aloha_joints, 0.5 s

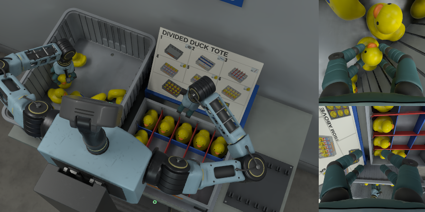R joints 48 54 -43 127 -101 97 63, 401 -157 252, 9 24 -97, -100 4 -9, 36, tips 19 -26 131, 19 26 131, -19 26 131, -19 -26 131. L joints 63 72 -91 97 72 -79 -18, 387 424 62, -18 19 -97, -64 72 26, 25, tips 19 21 131, 19 -21 131, -19 -22 131, -19 22 131. Torso joints 680. Base. Camera -240 -343 1699, 37 18 -91, 40 -92 -1
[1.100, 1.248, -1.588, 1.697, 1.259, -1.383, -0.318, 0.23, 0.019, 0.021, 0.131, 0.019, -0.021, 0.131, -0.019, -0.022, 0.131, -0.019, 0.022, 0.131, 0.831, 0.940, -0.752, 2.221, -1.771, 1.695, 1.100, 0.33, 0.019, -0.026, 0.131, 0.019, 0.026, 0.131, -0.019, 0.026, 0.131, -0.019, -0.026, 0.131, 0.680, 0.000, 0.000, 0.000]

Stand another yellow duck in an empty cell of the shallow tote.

[1.275, 1.314, -1.545, 1.918, 1.342, -1.601, -0.259, 0.09, 0.019, 0.012, 0.128, 0.019, -0.007, 0.126, -0.019, -0.006, 0.126, -0.019, 0.006, 0.125, 0.830, 0.941, -0.752, 2.222, -1.771, 1.694, 1.100, 0.33, 0.019, -0.026, 0.131, 0.019, 0.027, 0.131, -0.019, 0.026, 0.131, -0.019, -0.026, 0.131, 0.680, 0.000, 0.000, 0.000]
